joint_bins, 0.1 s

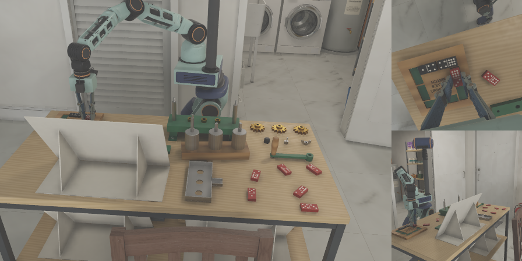R joints -37 62 38 61 -36 67 -22, 400 530 51, 1 0 -100, -100 -9 -1, 26. Torso joints 318. Base. Camera -245 1795 794, 12 -85 -51, -99 -15 3

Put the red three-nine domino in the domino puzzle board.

128 129 128 128 128 127 128 0 128 128 128 128
